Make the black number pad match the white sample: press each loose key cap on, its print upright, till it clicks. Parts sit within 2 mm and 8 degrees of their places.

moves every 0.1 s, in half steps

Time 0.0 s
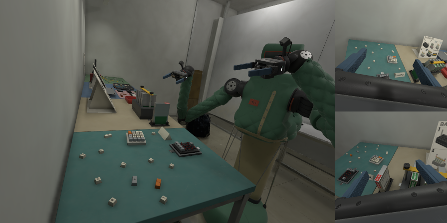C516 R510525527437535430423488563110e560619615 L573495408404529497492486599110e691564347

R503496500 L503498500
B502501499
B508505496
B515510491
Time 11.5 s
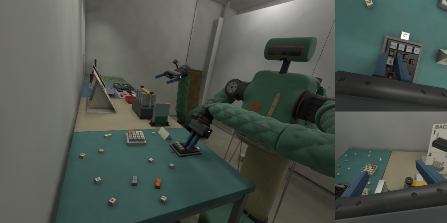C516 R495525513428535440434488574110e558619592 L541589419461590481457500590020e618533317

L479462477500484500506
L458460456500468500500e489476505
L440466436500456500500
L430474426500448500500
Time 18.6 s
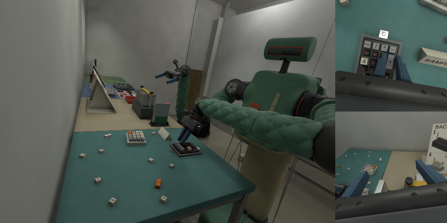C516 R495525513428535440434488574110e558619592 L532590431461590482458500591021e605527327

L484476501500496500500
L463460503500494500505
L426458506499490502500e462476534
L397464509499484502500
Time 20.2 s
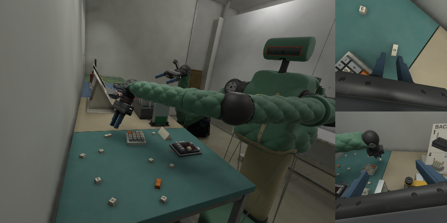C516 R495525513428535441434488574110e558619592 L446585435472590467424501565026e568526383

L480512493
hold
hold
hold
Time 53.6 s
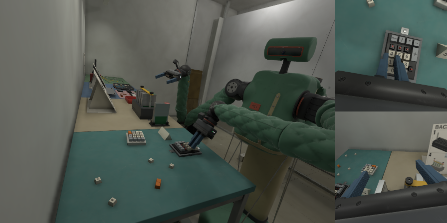C516 R495525513428535440434488574110e558619592 L545589421453586479459500591014e618530317

L501508498
L501512498
hold
L500510500
hold
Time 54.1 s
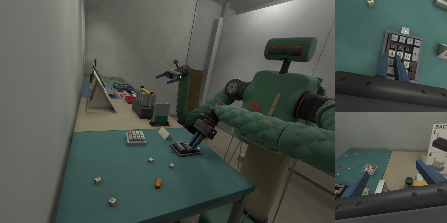C516 R495525513428535440434488574110e559619592 L545590421453586479459500591015e618531317

hold
L500504500
L500498500501500498510
L500498500501500498506
hold
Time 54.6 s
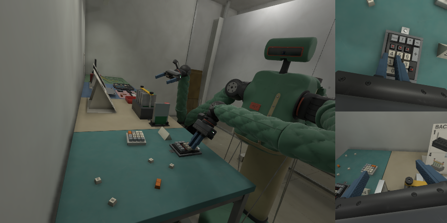C516 R495525513428535440434488574110e558619592 L545590421454586479459500591025e618531317

hold
L502492497
L495478486500504500500
L483462473500508500510e521474485
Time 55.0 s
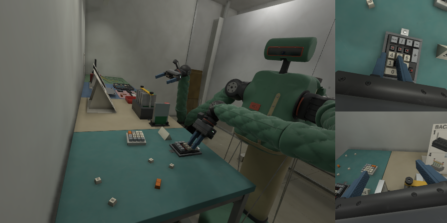C516 R495525513428535440434488574110e558619592 L544588420454586479460500592025e619530316

L465460447500514500500e543466469
L448464422501520498506e556470464
L439474411501524498500e560482462
L436480408501526498500e555492469
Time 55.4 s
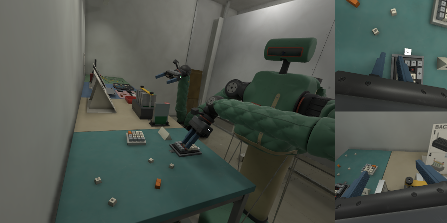C516 R495525513428535440434488574110e558619592 L533581404452587486473500596027e631523309

L438484409501524498500e543498475
L434488407501526498500e537500480
Re503502500 L435494410501526498500e527500487
Re499500502 L434496404501526498500e518502493
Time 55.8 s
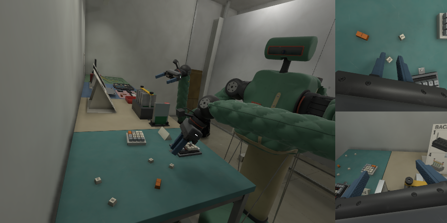C516 R495525513428535440434488574110e559619592 L518579384453588496492500600027e640521304

L434498407500526497500
L433498406498524499500
L435502410500524500500
L433504409500526500500
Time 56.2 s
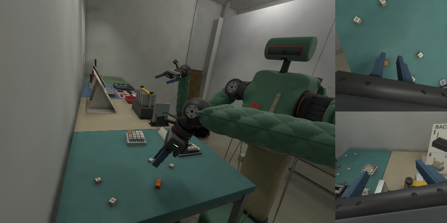C516 R495525513428535440434488574110e559619592 L503580364455589505512500599027e641523304

L432508410498526499500
L431510412498524499500e457518521
L438516422498522499500e452522524
L446518435498518499500e454524526
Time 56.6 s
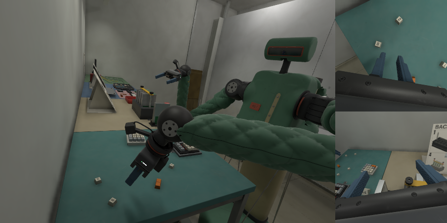C516 R495525513428535441434488574110e559619593 L488583344458590513530500595027e634527307

L459520458500512500500
L473518475500508500500
L488510489
hold
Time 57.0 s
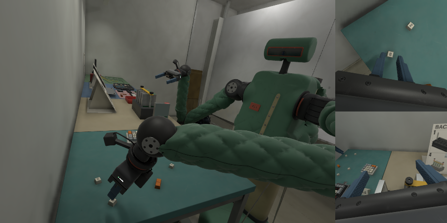C516 R495525513428535440434488574110e558619593 L481587338460590517537499593027e629530310

hold
hold
L494510505
L485522507500502500500
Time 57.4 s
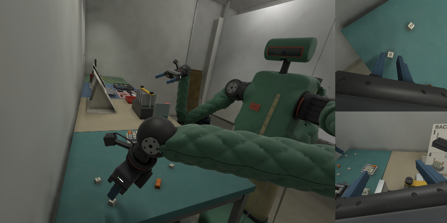C516 R496525513428535441434488574110e558619593 L480588338459590516536500593027e628530310

L485526507
L489522505
L495516504499500502500
L500508503
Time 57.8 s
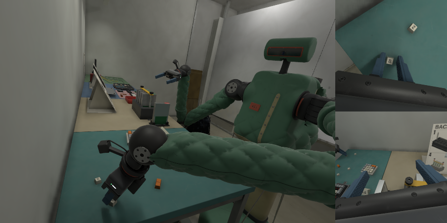C516 R495525513428535440434488574110e558619593 L477594339460590516537500593027e625533312

L503502500
L503500500500500500485
hold
hold
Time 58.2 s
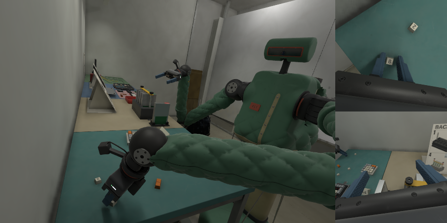C516 R495525513428535440434488574110e558619593 L477595340459590516537500593027e625534312

L503498500
hold
hold
hold
hold
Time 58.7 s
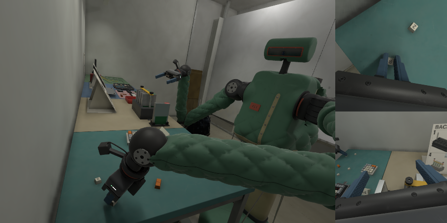C516 R495525513428535440434488574110e558619593 L477595340459590516537500593015e625534312

L503494502
L512476514500496500500
L525458531500490500500
L543450556500484500500
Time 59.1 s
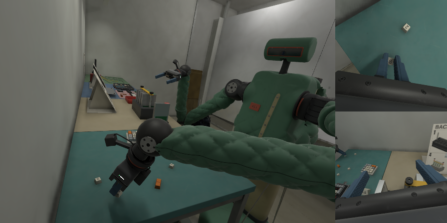C516 R495525513428535440434488574110e558619593 L480589345459590514532500595015e627531311

L561456579500478500500
L570464594500474500500
L571474597500472500500e508474496
L569480598501472498500e500476500
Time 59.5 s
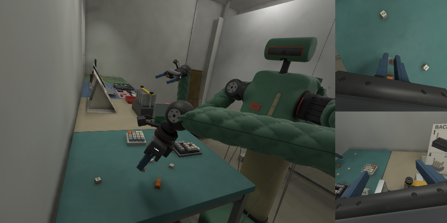C516 R495525513428535440434488574110e559619593 L495582365456590505513501599015e633523308

L571484599501472498500e492484504
L574488602501470498500e488490506
L575488600501470498500e479488512
L576494603500472500500
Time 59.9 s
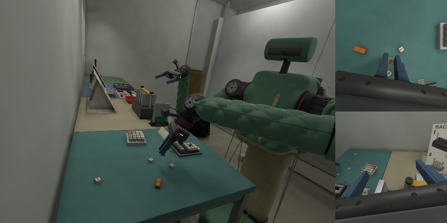C516 R495525513428535440434488574110e558619593 L511580387456590495490500599015e631519308

L574496602500472500500
L574498602501470498500
L574502599501472498500e444502536
L569508593500474500500e444502536
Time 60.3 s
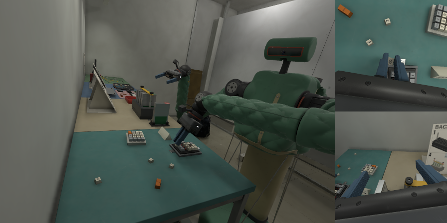C516 R495525513428535440434488574110e558619593 L526580409458590486469500595015e623519313

L561514582500476500500e444512539
Re499504494 L546522559500482497500e454520533
L528518536500490497500e470516520
L515510516500494500500
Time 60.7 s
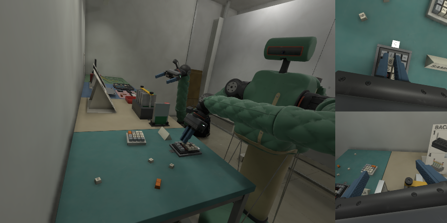C516 R495525513428535440434488574110e558619592 L534585421460590481458500591015e614520320

hold
hold
hold
L500504500500502500500
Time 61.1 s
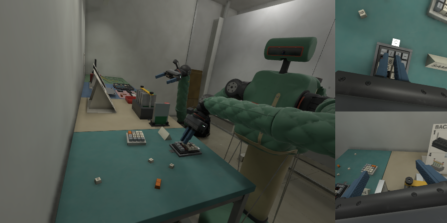C516 R495525513428535440434488574110e558619592 L534585421460590481458500591015e613521320

L501512498
L501516498
L501514498
L503512500
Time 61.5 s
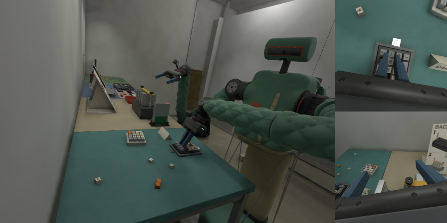C516 R495525513428535440434488574110e558619592 L534589421460590481458500591015e613523320

L503510500
L501508498
L501510498
L501510498
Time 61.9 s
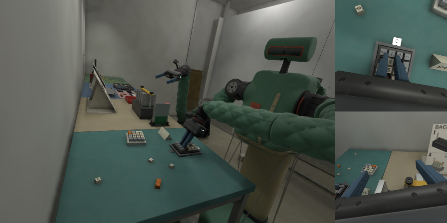C516 R496525513428535440434488574110e559619592 L534590421460590481458500591015e613525320

hold
hold
L498502499
L498498499501502498510
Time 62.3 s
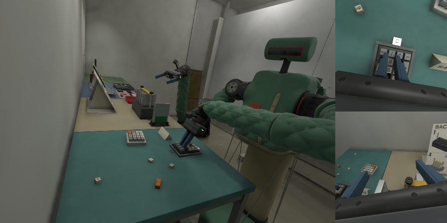C516 R495525513428535440434488574110e559619592 L534590421461590481458501591015e613525320

L500496500502502501506
L500496500500500503500
hold
L500494497
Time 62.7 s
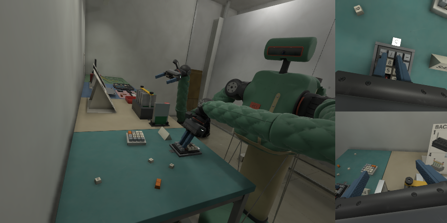C516 R495525513428535440434488574110e558619592 L534590421460590482459500591021e613525320

L491478488500498500500
L478462476500496500505e506478499
L453458456500494500500e506474495
L432462437500492500500e505484496
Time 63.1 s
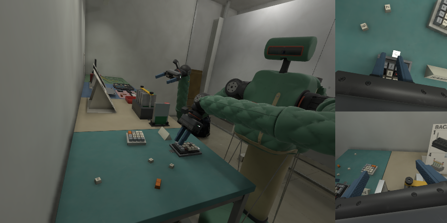C516 R495525513428535440434488574110e559619592 L526583414461590480455500589026e614520319

Re497504498 L420472426500488500500e503492500
L415482423500488500500e495498504
Re494504498 L412488420500488500500e494504505
L414488422500488503500e488502509
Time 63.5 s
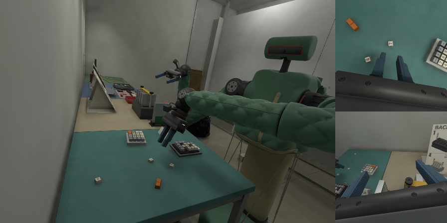C516 R495525513428535440434488574110e559619592 L506580396464590477447500585026e615518319

L416498421499488502500e483512513
L414492422499490502500e477504518
L415500423499490502500
L415504420499488502500
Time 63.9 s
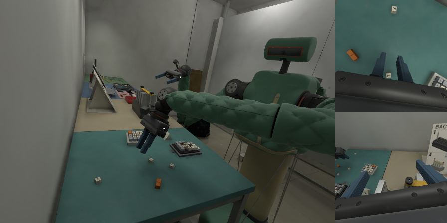C516 R495525513428535441434488574110e558619592 L487580379466590474440501580026e611519322

L412508420500488503500
L414512422500490503500
L425516430499490502500
L437518441499492502500e456514540
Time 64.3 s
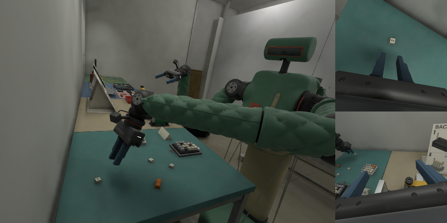C516 R495525513428535441434488574110e558619592 L469584363468590472434500575026e604522328

L454520458499494502500e468516534
L471516471
L487512488
hold
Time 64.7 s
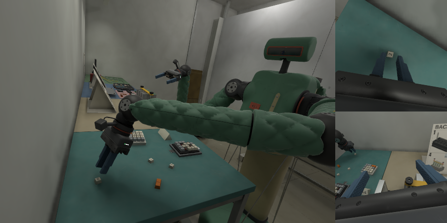C516 R495525513428535440434488574110e558619592 L462587358468590471433500574026e600524332

hold
hold
L498508493
L489520487
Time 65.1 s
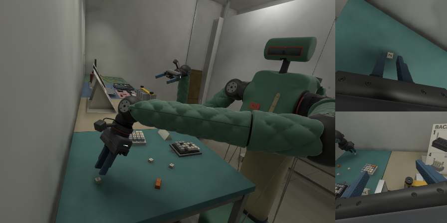C516 R496525513428535440434488574110e558619592 L462589357468590471433500574026e600525332

L488524486
L491520488499502502500
L496516495
L501510498
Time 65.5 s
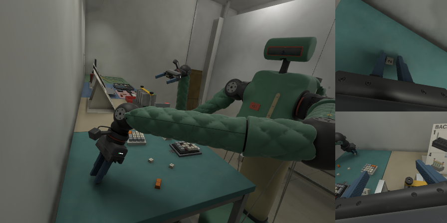C516 R495525513428535440434488574110e558619592 L459594355467590470433500575026e598528333

L503504500
L503500500500500500485
hold
hold
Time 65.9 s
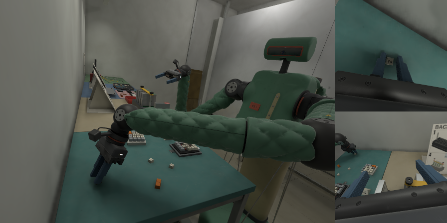C516 R495525513428535440434488574110e558619592 L459594355467590470433500575015e598528334

L503498500
L504494501
L515478511500508500500
L529460524500518500500
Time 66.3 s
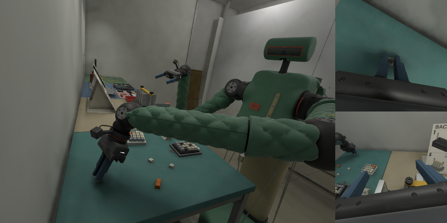C516 R495525513428535440434488574110e558619592 L461592357466590472437501577014e599528333

L556452546502534501500
L577458564502548501500
L590464574500556500500
L591472579501558498500e551492458
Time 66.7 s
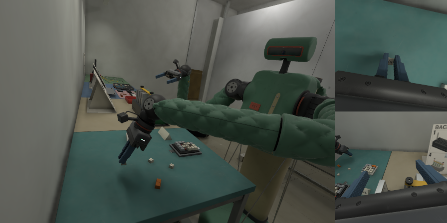C516 R496525513428535440434488574110e558619592 L478583371457589485469501595014e611524321

L590480581501558498500
L591484579501558498500
L594486579501560498500
L597488581501560498500e536506474
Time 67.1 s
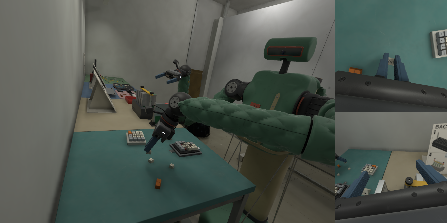C516 R495525513428535440434488574110e558619592 L497580388456590504512501599014e623523313

L595492580501558498500e533506479
L596492583501560498500e527508483
L595496580501560498500e522510487
L595498580501560498500
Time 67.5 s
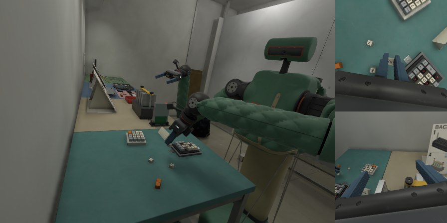C516 R495525513428535440434488574110e559619592 L518579406462590523554501584014e631522309

L596502578501558498500
L595504577501558498500
L588508572501554498500e500520500
Re501500498 L578514562501546498500e492516504
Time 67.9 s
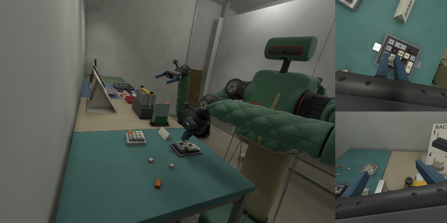C516 R495525513428535440434488574110e559619592 L537581423475590536583501555014e633526307

L558520545501536498500
L536522529501522498500
L518510513501510498500
L508502503500504500500
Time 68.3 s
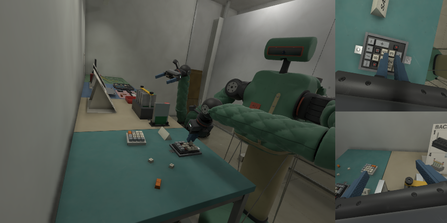C516 R495525513428535440434488574110e559619592 L544585428481590540591500542014e633528308

L504498501
hold
hold
L503506500
